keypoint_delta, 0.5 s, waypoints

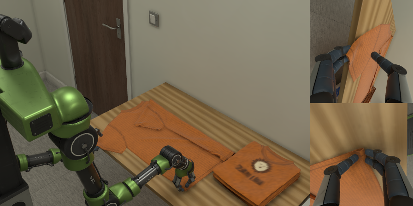R 133 1311 1190, 2 100 2, -89 3 -46, 14, tips 0 -15 145, 12 16 146, -12 15 147. L -298 1296 1491, 43 61 66, 33 -79 52, 44, tips 0 31 146, 12 -30 147, -12 -30 147. Base. Camera 2109, 0 58 82, 100 0 0

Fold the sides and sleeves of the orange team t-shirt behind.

R507501503487500494511499507t500509500i500492500m500491500 L497506496495514491507486510t500490500i500509500m500509500 B500500500
